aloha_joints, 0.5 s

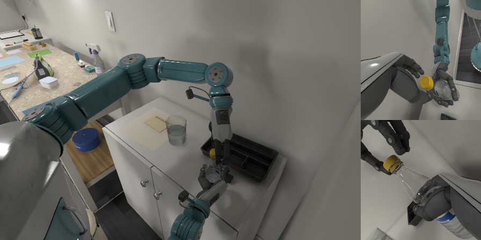R joints 47 -13 -59 61 -158 1 -87, 522 281 111, -7 100 0, 100 7 1, 11, tips 13 32 121, 21 63 123, 4 52 122. L joints 116 52 -100 82 131 -74 -61, 532 245 216, 0 1 -100, -5 100 1, 49, tips 15 -15 124, 21 -79 125, 4 -79 125. Torso joints 241. Camera 426 -170 655, 0 80 -60, 100 -3 -3
[2.030, 0.909, -1.747, 1.437, 2.278, -1.300, -1.061, 0.51, 0.015, -0.015, 0.124, 0.021, -0.079, 0.125, 0.004, -0.079, 0.125, 0.829, -0.228, -1.034, 1.058, -2.765, 0.017, -1.517, 0.11, 0.013, 0.032, 0.121, 0.021, 0.063, 0.123, 0.004, 0.052, 0.122, 0.241]

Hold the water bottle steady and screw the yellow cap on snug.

[2.143, 1.031, -1.850, 1.686, 2.083, -1.028, -0.532, 0.51, 0.015, -0.015, 0.124, 0.021, -0.079, 0.125, 0.004, -0.079, 0.125, 0.827, -0.228, -1.032, 1.059, -2.765, 0.020, -1.517, 0.00, 0.016, 0.048, 0.116, 0.020, 0.056, 0.121, 0.004, 0.047, 0.120, 0.240]
